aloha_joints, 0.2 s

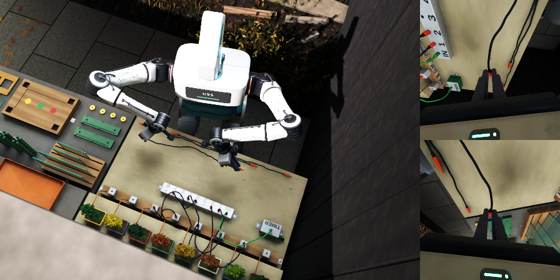R joints 128 44 -124 133 106 -95 19, 302 -288 108, -7 -44 -89, 86 -48 17, 10. L joints 119 25 -109 114 101 -99 -5, 398 176 136, 13 42 -90, -99 -1 -15, 11. Torso joints 301. Base. Camera 990 117 1793, -39 -5 -92, -15 99 2
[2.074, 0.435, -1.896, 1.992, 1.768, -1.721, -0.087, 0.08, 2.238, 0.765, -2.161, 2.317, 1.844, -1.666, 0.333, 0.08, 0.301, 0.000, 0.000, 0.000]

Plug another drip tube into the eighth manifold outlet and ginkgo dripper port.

[2.101, 0.424, -1.819, 1.909, 1.822, -1.693, -0.050, 0.00, 2.296, 0.843, -2.139, 2.273, 1.827, -1.647, 0.329, 0.00, 0.301, 0.000, 0.000, 0.000]
